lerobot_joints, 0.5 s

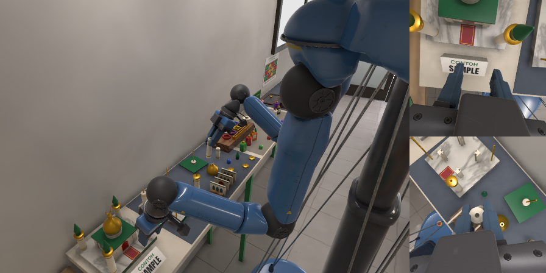R joints -18 4 128 20 -103 -33, 455 -15 216, 31 46 -83, 86 -50 5, 19. L joints 37 -3 122 13 -103 -36, 406 401 123, 34 -2 -94, -6 -100 0, 43. Torso joints 766. Base. Camera -12 735 754, 48 -72 -50, -84 -55 -1
{"right_j1.pos": -17.9, "right_j2.pos": 3.5, "right_j3.pos": 128.3, "right_j4.pos": 20.3, "right_j5.pos": -103.1, "right_j6.pos": -33.3, "right_grip.pos": 20, "left_j1.pos": 37.0, "left_j2.pos": -3.2, "left_j3.pos": 121.7, "left_j4.pos": 12.9, "left_j5.pos": -102.6, "left_j6.pos": -35.9, "left_grip.pos": 46, "t1.pos": 765.7, "forward.pos": 0.0, "left.pos": 0.0, "turn_left.pos": 0.0}

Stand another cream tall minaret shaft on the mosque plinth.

{"right_j1.pos": -34.3, "right_j2.pos": 14.0, "right_j3.pos": 115.5, "right_j4.pos": 16.5, "right_j5.pos": -102.2, "right_j6.pos": -27.8, "right_grip.pos": 0, "left_j1.pos": 37.1, "left_j2.pos": -3.2, "left_j3.pos": 121.7, "left_j4.pos": 13.0, "left_j5.pos": -102.6, "left_j6.pos": -35.9, "left_grip.pos": 46, "t1.pos": 765.7, "forward.pos": 0.1, "left.pos": 0.0, "turn_left.pos": 0.0}
